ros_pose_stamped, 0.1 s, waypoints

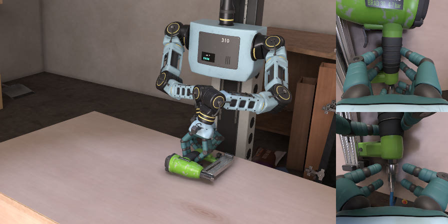R 504 157 582, 32 25 -91, 3 -97 -26, 35, tips 19 -26 110, 19 26 111, -19 26 111, -19 -26 111. L 600 158 603, 20 -20 -96, 2 -98 21, 30, tips 19 22 130, 19 -24 131, -19 -26 131, -19 23 131. Camera 2015 885 1324, -81 -48 -33, -52 85 4
right_pose: {position: {x: 0.5042, y: 0.1575, z: 0.5821}, orientation: {x: -0.978, y: 0.007, z: -0.165, w: 0.130}}
right_gripper: {position: 0.0353}
right_thumb: {thumb_x: 0.0186, thumb_y: -0.0256, thumb_z: 0.1098}
right_index: {index_x: 0.0186, index_y: 0.0260, index_z: 0.1105}
right_middle: {middle_x: -0.0186, middle_y: 0.0260, middle_z: 0.1105}
right_ring: {ring_x: -0.0186, ring_y: -0.0260, ring_z: 0.1105}
left_pose: {position: {x: 0.6001, y: 0.1579, z: 0.6030}, orientation: {x: 0.990, y: 0.022, z: 0.097, w: 0.103}}
left_gripper: {position: 0.0296}
left_thumb: {thumb_x: 0.0187, thumb_y: 0.0220, thumb_z: 0.1299}
left_index: {index_x: 0.0186, index_y: -0.0239, index_z: 0.1309}
left_middle: {middle_x: -0.0186, middle_y: -0.0259, middle_z: 0.1309}
left_ring: {ring_x: -0.0186, ring_y: 0.0225, ring_z: 0.1306}

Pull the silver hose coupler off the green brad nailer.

right_pose: {position: {x: 0.5038, y: 0.1574, z: 0.5825}, orientation: {x: -0.978, y: 0.007, z: -0.165, w: 0.130}}
right_thumb: {thumb_x: 0.0186, thumb_y: -0.0263, thumb_z: 0.1098}
right_index: {index_x: 0.0186, index_y: 0.0260, index_z: 0.1104}
right_middle: {middle_x: -0.0186, middle_y: 0.0260, middle_z: 0.1104}
right_ring: {ring_x: -0.0186, ring_y: -0.0260, ring_z: 0.1104}
left_pose: {position: {x: 0.5996, y: 0.1577, z: 0.6068}, orientation: {x: 0.991, y: 0.023, z: 0.089, w: 0.102}}
left_gripper: {position: 0.0153}
left_thumb: {thumb_x: 0.0186, thumb_y: -0.0055, thumb_z: 0.1173}
left_index: {index_x: 0.0186, index_y: 0.0182, index_z: 0.1073}
left_middle: {middle_x: -0.0186, middle_y: 0.0173, middle_z: 0.1072}
left_ring: {ring_x: -0.0186, ring_y: -0.0177, ring_z: 0.1071}
